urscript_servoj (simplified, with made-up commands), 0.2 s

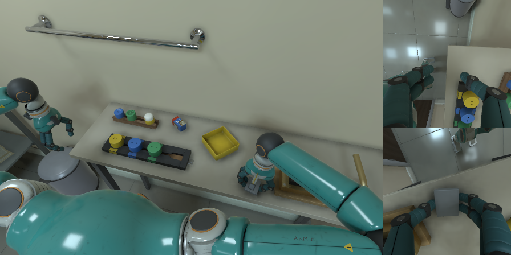R joints 84 122 -61 138 108 -75 -31, 314 -371 23, 0 0 -100, 33 94 0, 39, tips 0 -29 145, 12 28 147, -12 28 146. L joints 133 111 -87 131 -65 96 43, 338 336 115, 1 0 -100, 99 -10 1, 50, tips 0 34 145, 12 -33 146, -12 -33 146. Torso joints 406. Base. Camera -41 -238 705, 65 14 -75, 18 -98 -4
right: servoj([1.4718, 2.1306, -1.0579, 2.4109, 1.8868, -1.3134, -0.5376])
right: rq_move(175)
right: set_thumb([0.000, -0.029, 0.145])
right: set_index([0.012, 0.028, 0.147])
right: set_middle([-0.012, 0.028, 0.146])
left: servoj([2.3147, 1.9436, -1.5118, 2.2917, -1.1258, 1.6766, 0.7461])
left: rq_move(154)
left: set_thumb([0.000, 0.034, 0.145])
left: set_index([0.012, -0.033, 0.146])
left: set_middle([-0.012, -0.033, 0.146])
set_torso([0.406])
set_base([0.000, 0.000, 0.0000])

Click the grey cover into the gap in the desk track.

right: servoj([1.5551, 2.1301, -1.0839, 2.4036, 1.9150, -1.3675, -0.5462])
right: rq_move(206)
right: set_thumb([0.000, -0.016, 0.142])
right: set_index([0.012, 0.017, 0.144])
right: set_middle([-0.012, 0.018, 0.144])
left: servoj([2.3136, 1.9438, -1.5129, 2.2919, -1.1267, 1.6753, 0.7454])
left: rq_move(153)
left: set_index([0.012, -0.034, 0.146])
left: set_middle([-0.012, -0.034, 0.146])
set_base([0.000, 0.000, 0.0001])
